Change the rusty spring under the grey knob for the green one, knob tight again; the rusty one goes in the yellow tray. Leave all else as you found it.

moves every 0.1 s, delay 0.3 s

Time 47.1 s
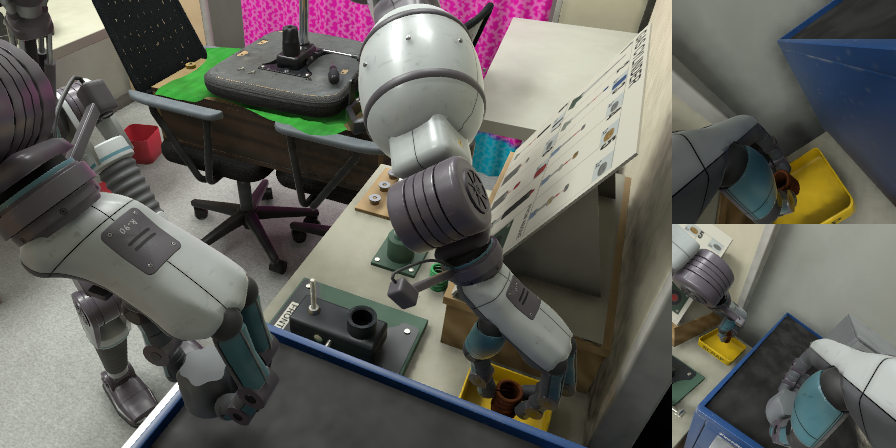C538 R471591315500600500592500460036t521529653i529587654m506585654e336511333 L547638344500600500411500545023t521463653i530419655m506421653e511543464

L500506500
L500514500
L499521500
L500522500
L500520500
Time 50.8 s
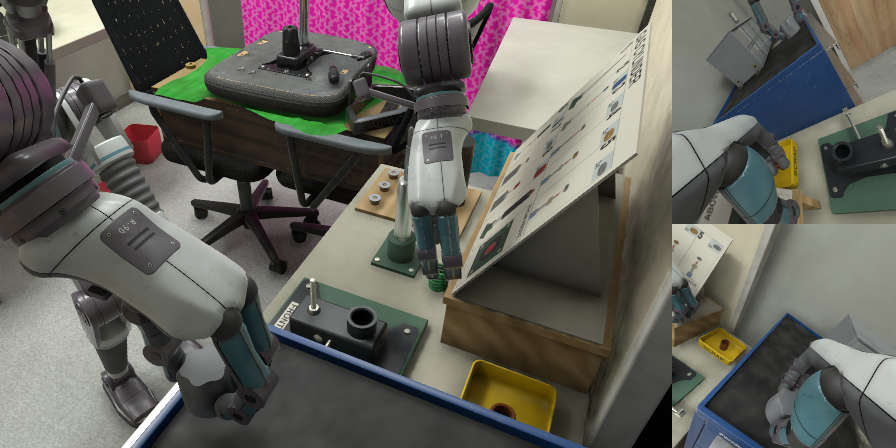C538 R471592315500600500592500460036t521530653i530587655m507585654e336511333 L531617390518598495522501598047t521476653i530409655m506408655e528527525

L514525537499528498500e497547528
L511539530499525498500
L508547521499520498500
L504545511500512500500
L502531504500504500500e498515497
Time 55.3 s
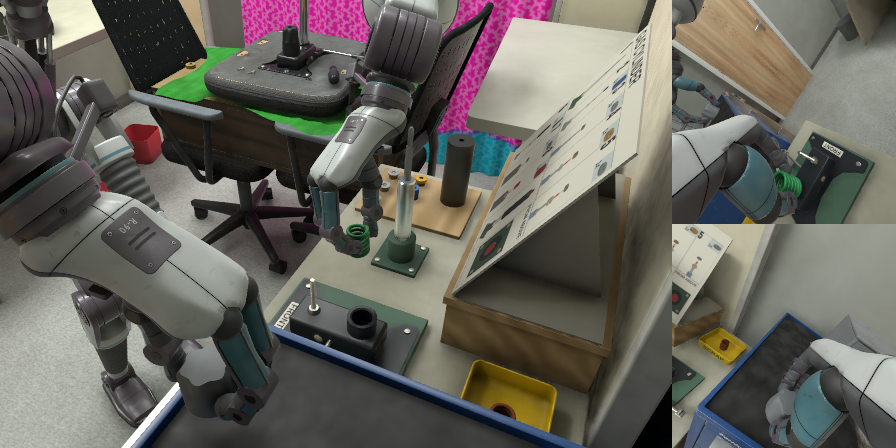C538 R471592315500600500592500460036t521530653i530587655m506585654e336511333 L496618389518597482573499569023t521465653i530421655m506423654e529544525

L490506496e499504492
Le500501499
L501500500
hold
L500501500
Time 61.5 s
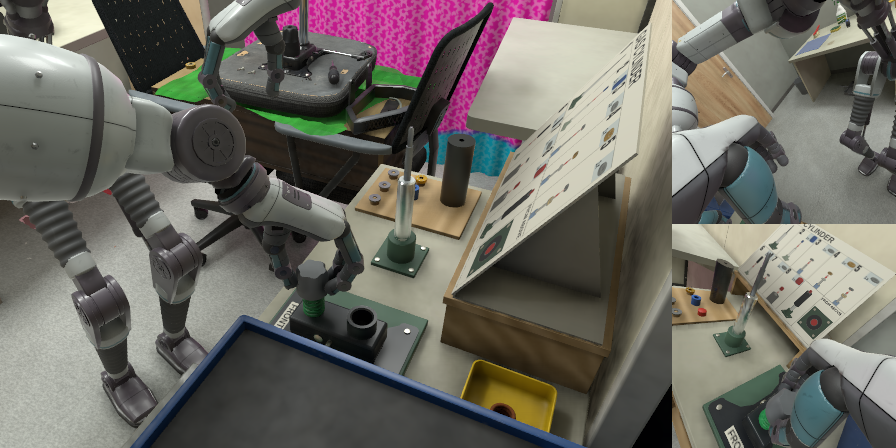C538 R488631384500600500600500503036t521529653i529587654m506585654e370527335 L463590448500600500587500548057t521481653i530403655m506403654e523533563

R500503499500502500500t503531491i500476493m501493498
R500503499500512500500
R500503499500524500500e502517499
R499503499501536500500
R500504499500544500500e521521505
R500504499500551500500e534518510
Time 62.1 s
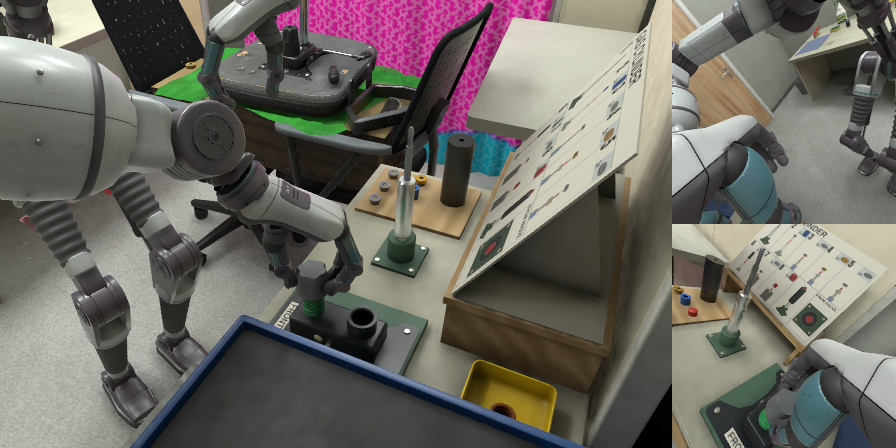C538 R488630384500600500599500486036t521529653i530586654m507585654e370531334 L463590448500600500587500548057t521481653i530403655m506403654e523533563

R500504499500555501500e545515516
R500504499500557501500
R500504499499557501500
R499504499499557502500
R499504500500556502500e548505528
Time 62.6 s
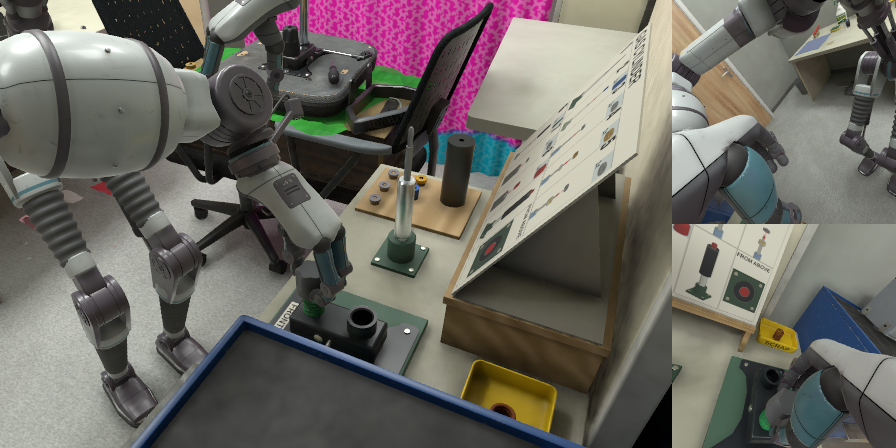C538 R489630383501600502550501414036t521529653i531586654m507584654e387540340 L463590448500600500587500548057t521481653i530403655m506403654e523533563

R499505500500556502500e549478531
R499505500500557502500e547467533
R499504500500557503500e537484528
R499504500500557502500e526497521
R499504500501557501500e515510512
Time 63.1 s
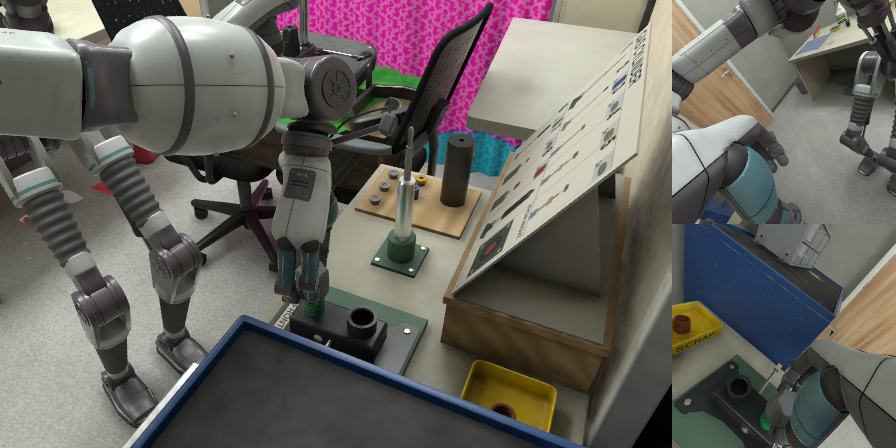C538 R489630383502600500444501417036t521529653i531586654m507584654e410537354 L463590448500600500587500548057t521481653i530403655m506403654e524533563

R499504500501557501500e505519504
R499504500502556501500e497524497
R500504500501556501500e492522493
R500504500501557501500t504532490m500494498e485519488
R500504500501557500500e477516482
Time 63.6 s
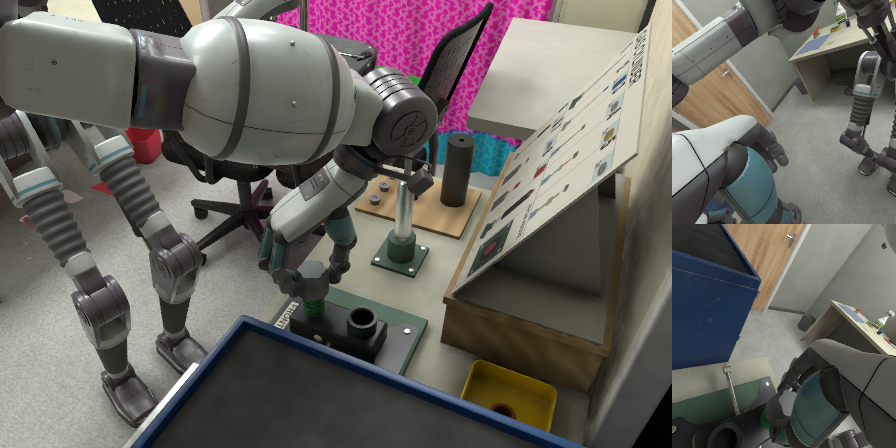C538 R489630383501600499400501505036t521529653i531586654m507584654e416541359 L463590448500600500587500548057t521481653i530403655m506403654e523533563

R500503500502557500500e466513476
R500503499502557500500e459515473
R500503499502557500500
R500502499501557499500
R500502499501557499500
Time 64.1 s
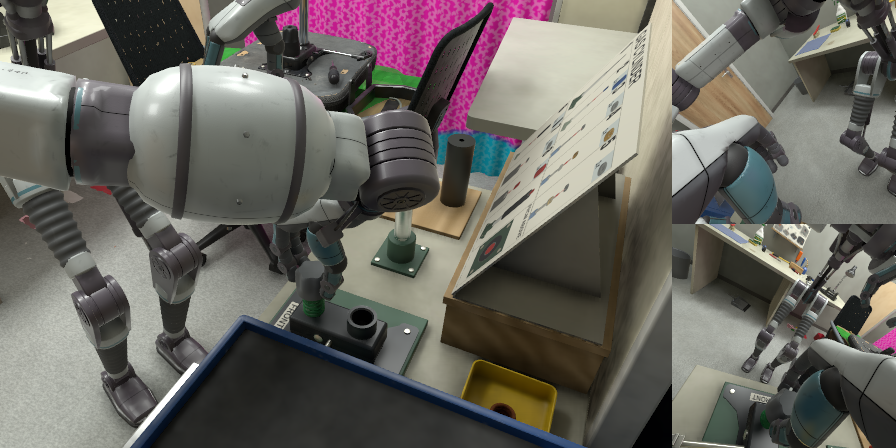C538 R488631383499600499452501588036t521529653i531586654m506585654e403548349 L463590448500600500587500548057t521481653i530403655m506403654e523534563

R500502499501556499500t504528492i498479494m500494499
R500502499502549499500t501513498i499490498m500497500
R500502499502538498500t499500500i501500500m501500500
R500502499501523498500t500499500i501500500m500501500
Ri500501500
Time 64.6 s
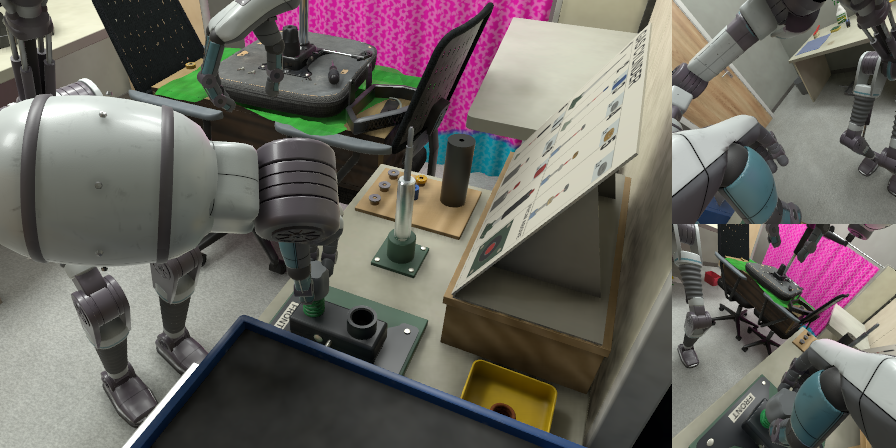C538 R488631384499600499537501593036t522529653i530587654m506585654e378547337 L463590448500600500587500549057t521481653i530403655m506403654e523533563

R501501499500496500500t500500499m500501500
R501500499500488500500t500499500i499501500m500502500
R501500499500476500500t500494500i500505500m500506500
R500500500500464500500t500491500i499510500m500509500
R500501500500453500500t500490500i499513499m500511500
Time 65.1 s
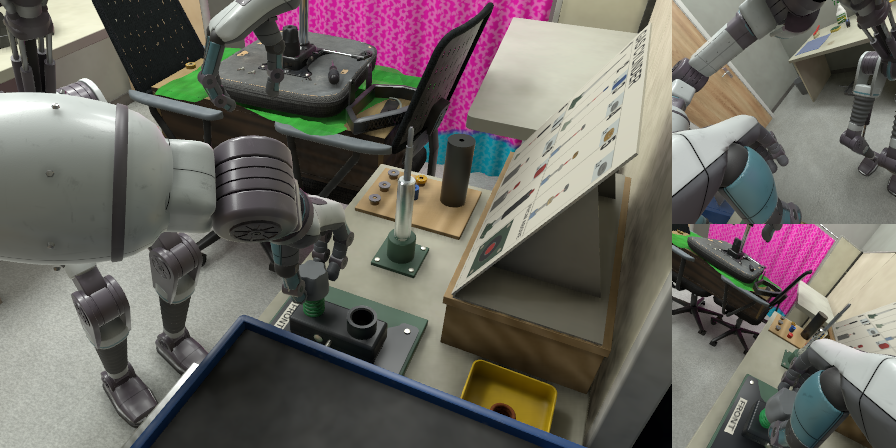C538 R489631383500600500548500588041t521527653i531589655m506587654e375546335 L463590448500600500587500549057t521481653i530403655m506403654e523533563

R501501501499447500500i499507500
R502500502499443501500i500502500e556499528
R501500502499442501500t500499500i500498500
R501500501498442501500
R500500500498443501500m499500500
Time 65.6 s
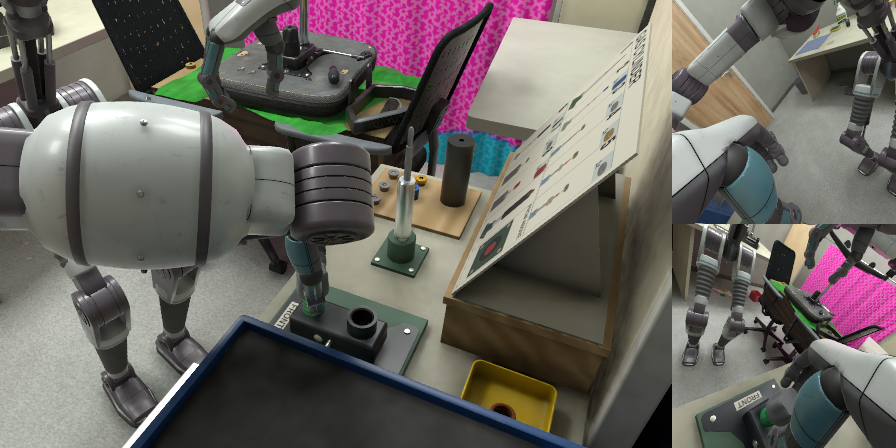C538 R489631383502600501457500590064t521516653i530601655m506599654e395551344 L463590447500600500587500548057t521481653i530403655m506403654e524533563

R500499500497443501500e535485525
R500499501497443500500
R501499502498442500500e522470517
R500501501498442500500e516463513
R500499500498443500500
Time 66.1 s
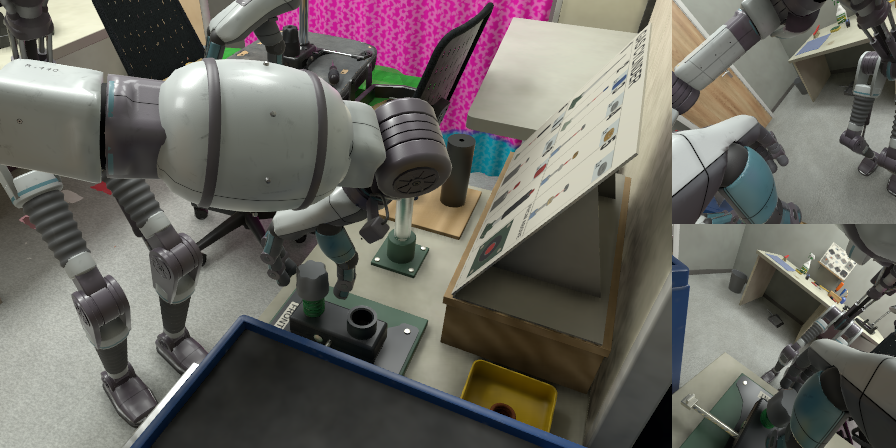C538 R489631383501600501402501519063t521516653i530600654m505600654e414546357 L463590448500600500587500548057t521481653i530403655m506403654e523533563

R499499500498443500500
R499500499498442499500e493472496
R499499499498442499500
R499499500499443499500e478478485
R499499500500443499500
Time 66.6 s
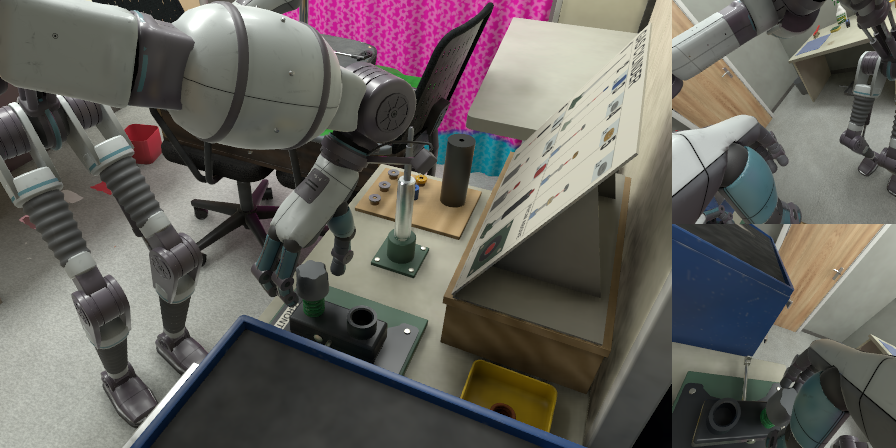C538 R489631383500600501434500425063t521516653i530600654m505600654e416530359 L463590448500600500587500548057t521481653i530403655m506403654e523533563

R499499500500442499500
R500498500500442498500t500501500
R499499500500443498500t500502500i500499500
R499499500500443498500t500506500i500496500m500498500e451485476
R499499500501443499500t500502500i500498500
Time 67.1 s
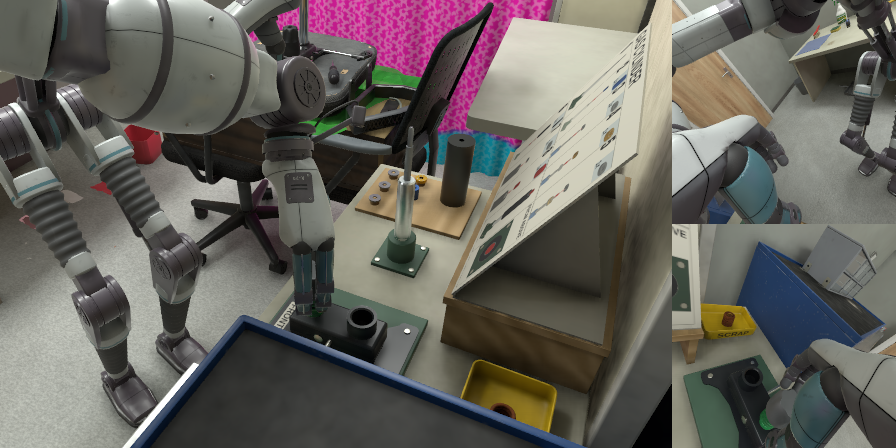C538 R489631383499600500532500405063t521516653i530600654m505600654e401520349 L463590448500600500587500548057t521481653i530403655m506403654e523534563

R499499501501444499500t500501500m500499500e458485484
R499498500501450499500t501509499i500494499m500497499e466490488
R499498500502458499500t500503500i500497500m500497500e472500489
R499501500502470499500t500505500i500494500m500494500e479508490
R501498498501484498500t499505501i500494501m500492501e488508494
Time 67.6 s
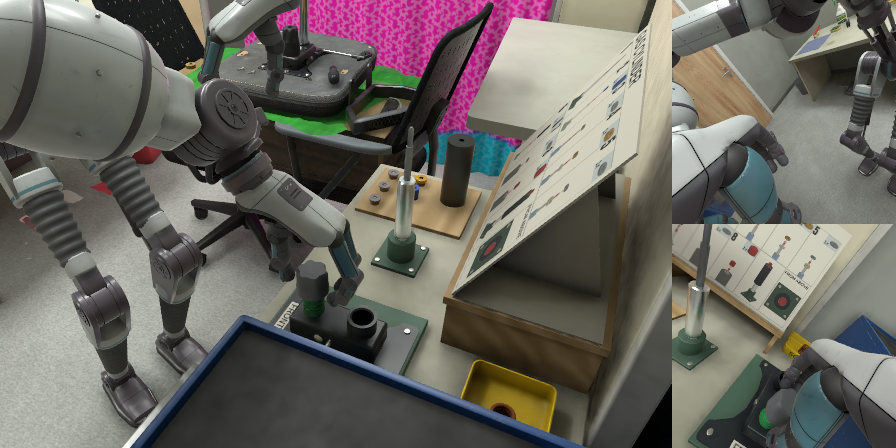C538 R489631383499600498597501475056t521520653i530596654m505598654e381513341 L463590447500600500587500548057t521481653i530403655m506403654e523533563

R501499500501494499500t500509500i500490500m500490500
Rt500510500i500489500m500489500
Rt501507498i500496499m500499499
R500500500t502519495i500489497m501499498
Rt503531490i500482494m501496497
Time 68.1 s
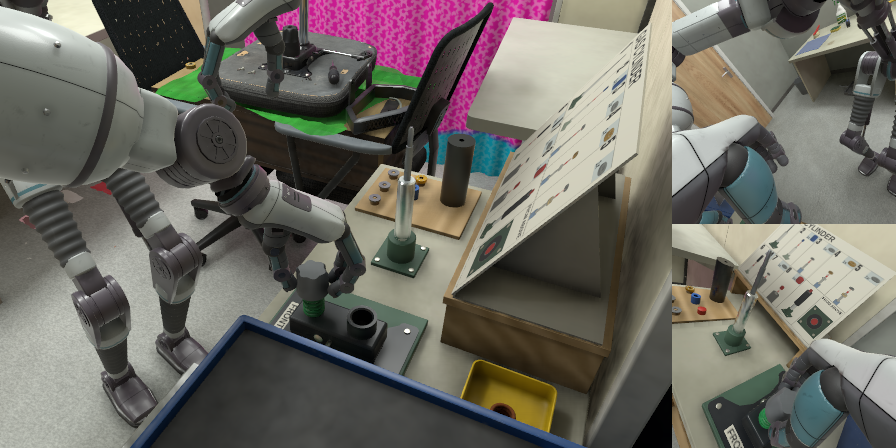C538 R489631383500600499600500503039t521527654i530588655m505585654e376515338 L463590448500600500587500548057t521481653i530403655m506403654e523534563

R500500500500506500500
R501499500500517500500t503532491i499478494m500491498
R501499500500531500500
R501499500500542500500e512525500
R501500500500550500500
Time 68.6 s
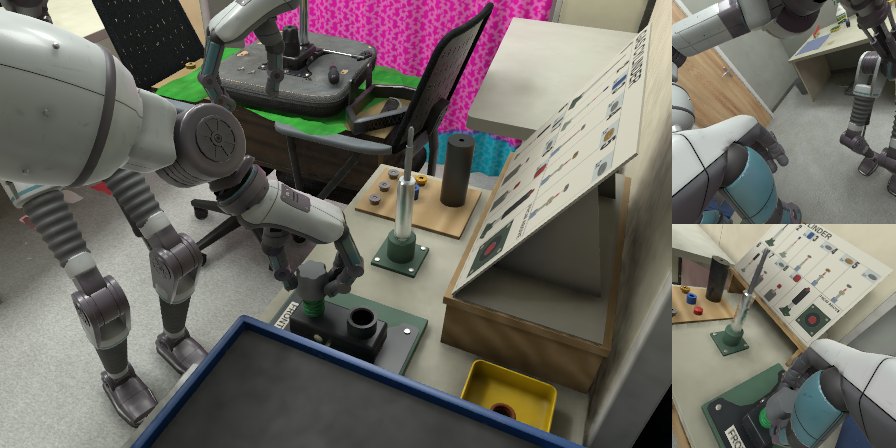C538 R488631383500600500600500492036t521530653i531587654m506585653e375519337 L463590448500600500587500548057t521481653i530403655m506403654e523534563

R501500500500554500500e540516514
R501500500499556500500
R501500499499557501500
R501500499500557502500e547516524
R501500499500556502500
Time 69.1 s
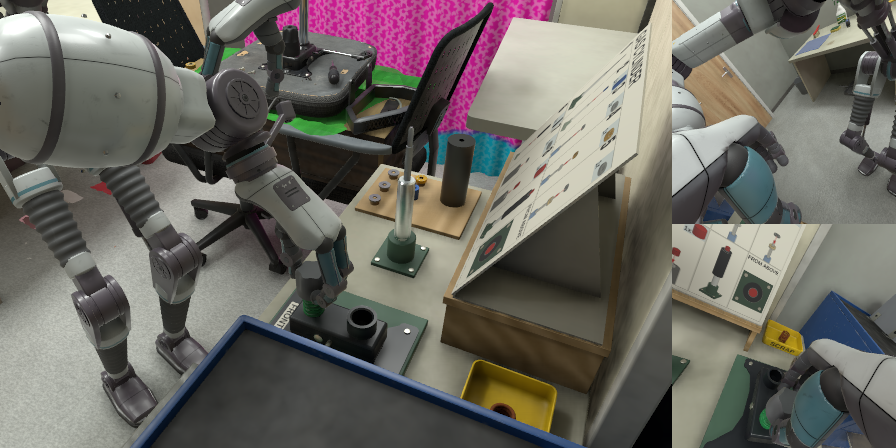C538 R488631383501600501557501418036t521529653i530587654m506584653e388530341 L463590448500600500587500548057t521481653i530403655m506403654e524534563

R500500500499556502500t505533490m500494498e541511526
R500501500499557502500e541493529
R500500500500557502500e535495526
R500500500500556502500e525502520
R500500499500556501500e517506514
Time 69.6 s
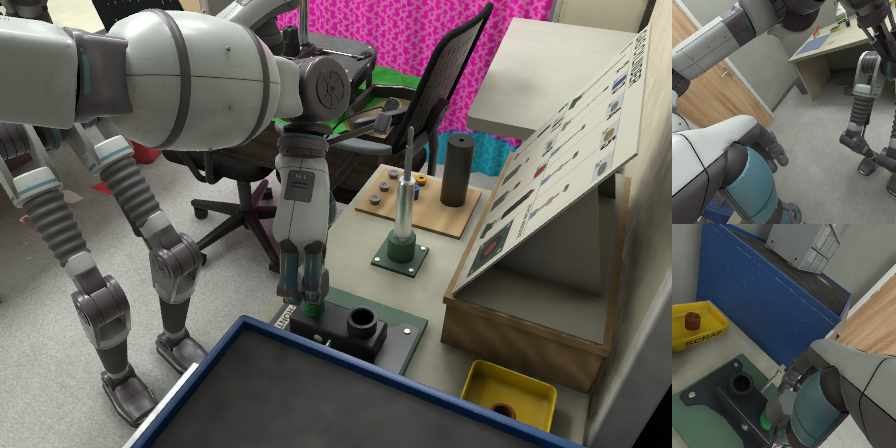C538 R489631383501600500450501413036t521529653i530586654m505584653e410535354 L463590448500600500587500548057t521481653i530403655m506403654e523533563

R500500499500556501500
R500500500501556501500e500518500
R500500499501556501500
R500500499501556500500
R500500499501556500500
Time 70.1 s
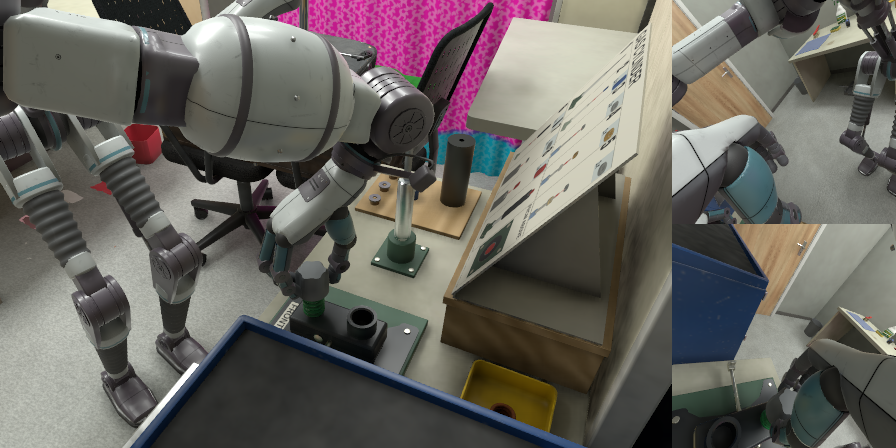C538 R489631383500600499401500487036t521529653i530587654m505584653e417540359 L463590448500600500587500548057t521481653i530403655m506403654e523534563

R500499499501556500500e472510479
R500499499501556499500e463511474
R500499499501556499500
R500499499502557499500
R500498499501557498500
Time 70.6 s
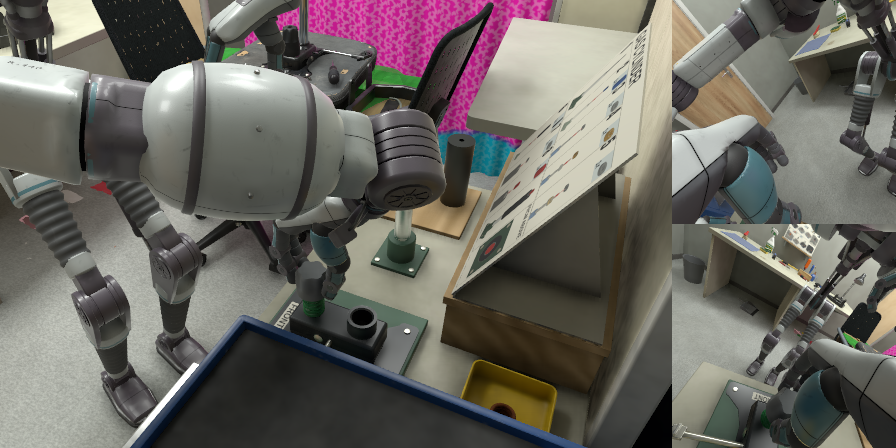C538 R489631383499600498437501578036t521530653i530587655m505584653e406547351 L463590448500600500587500548057t521481653i530403655m506403654e523533563

R500498499501556498500
R500498499501552498500t503519495i499486497m501496499
R500498500501542498500t500503500i500498500m500499500
R500498500501528498500t500499500i500501500m500501500
R500498500500513498500
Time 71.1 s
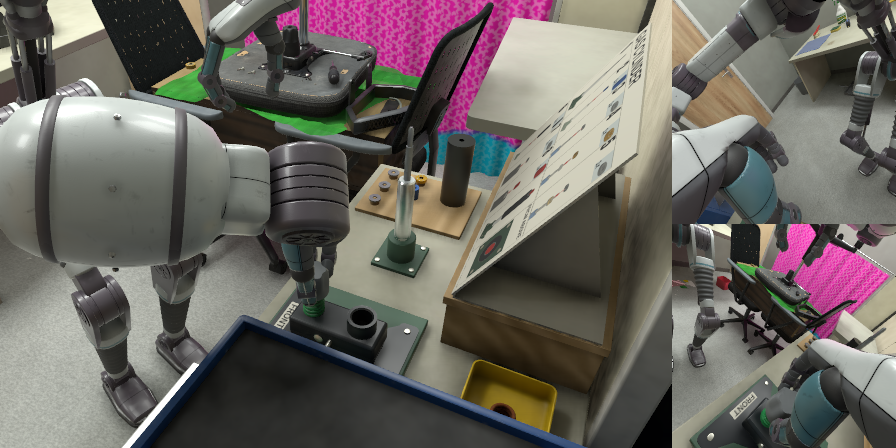C538 R488631383498600499539501592036t521530653i530588655m505585653e380546337 L463590448500600500587500549057t521481653i530403655m506403654e523533563

R500499500500501499500t500500499m500501500
R501500500500491499500i500501500m500501500
R501501500500481499500t500497500i500503500m500504500
R500501500500468500500t500492500i500508499m500509500
R500501500500457500500t500488500i500510499m500511500e538510515
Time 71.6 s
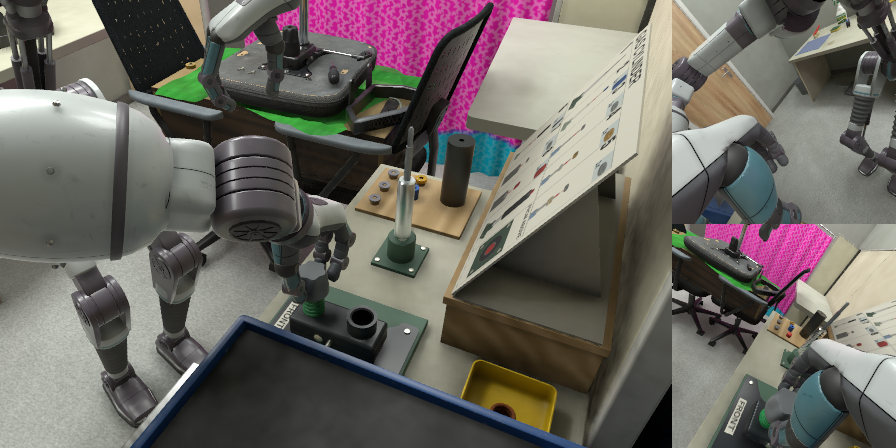C538 R489631383500600500547500588041t521527653i530590655m505587654e375544335 L463590448500600500587500548057t521481653i530403655m506403654e523533563

R501501501499449500500i500508500m500510501
R501500501499444500500t500495500i500503500
R501500501499442501500t500499500
R501501501498442501500m501501500
R500501501498442501500t500501500
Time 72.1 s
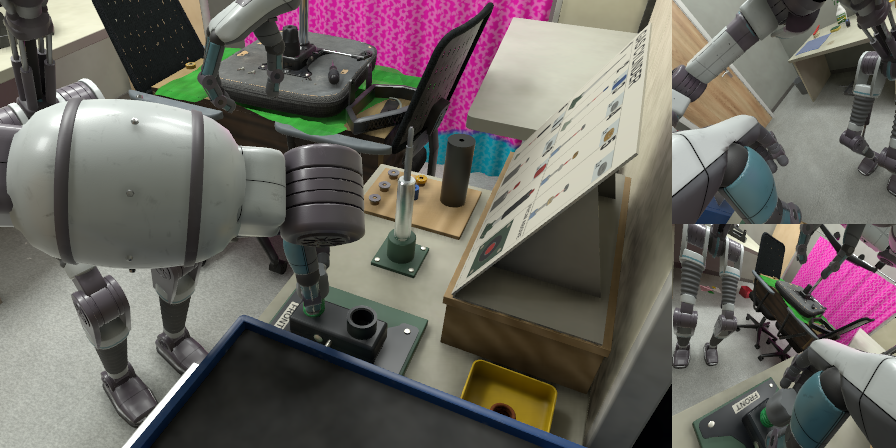C538 R488631383502600501475500597064t521515653i530600655m505599654e393550343 L463590448500600500587500548057t521481653i530403655m506403654e524533563

R500500500498442501500e539486527
R500499500498442500500
R500499501498442500500
R500500501497443500500
R500500500497443500500e507477506
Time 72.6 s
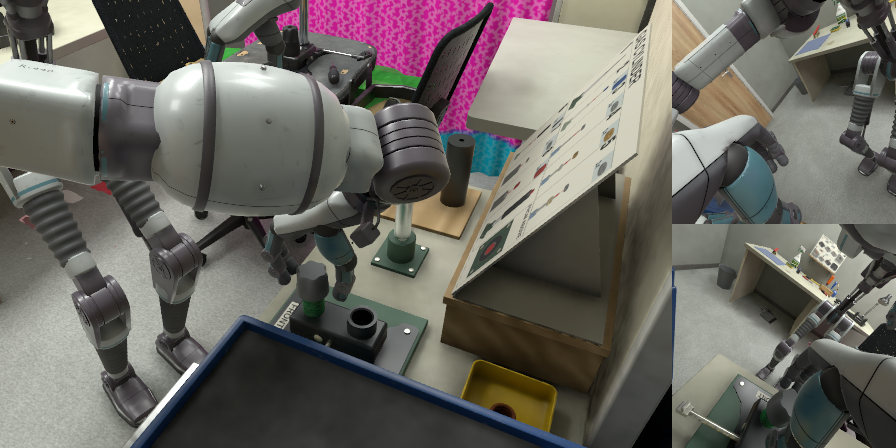C538 R489631383501600502404501527063t521516653i530599654m506600655e413546356 L463590448500600500587500548057t521481653i530403655m506403654e523533563

R500500500498442500500
R500500500499442500500
R499500500499442499500e488470492
R499499500499442499500
R499498500499442499500
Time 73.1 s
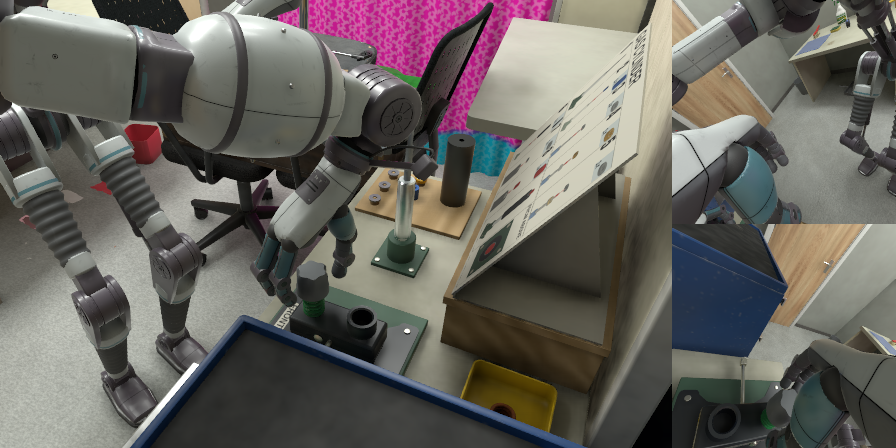C538 R489631383500600501428501431063t521516653i530599654m506600654e416535358 L463590448500600500587500548057t521481653i530403655m506403654e523533563

R499499500499443499500
R499500500499443499500
R499500500500442499500e458479477
R499499500501442498500t500504500i500498500m500499500 L500500500
R499498500501442498500t500501500i500499500e451485478
